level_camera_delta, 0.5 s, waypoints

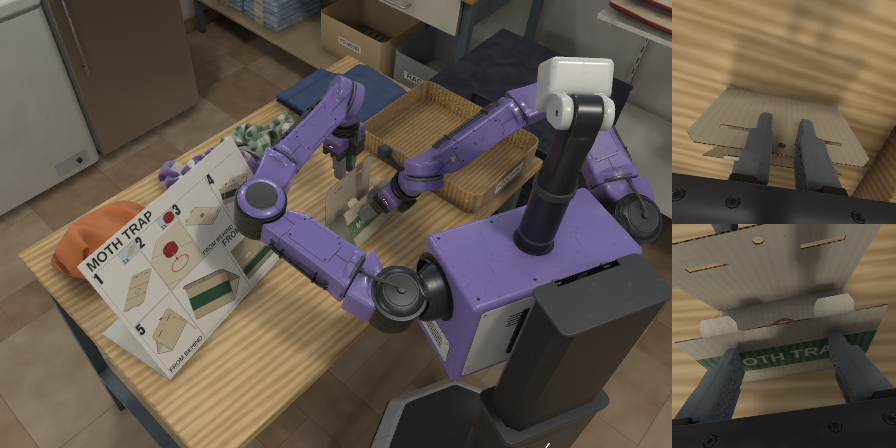R 101 1048 980, -42 83 36, 65 0 76, 79. L 28 997 1041, 2 100 -2, 65 0 76, 24. Base. Camera 1921, 1 75 66, 100 -1 0

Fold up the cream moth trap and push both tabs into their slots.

R497505502508500510500 L519515484483500480500 B500500500
